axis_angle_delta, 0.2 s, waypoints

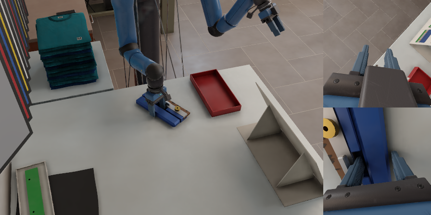R 437 -241 23, 6 2 -100, 31 -95 0, 61. L 515 374 299, 66 24 -71, 34 -94 0, 37. Camera 1445 -811 1186, -61 36 -70, 51 86 0

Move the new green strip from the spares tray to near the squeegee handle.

right position: 0.0 0.0 0.6; rotation: 0.25 -0.97 0.00 0.7
left position: 0.0 0.0 0.0
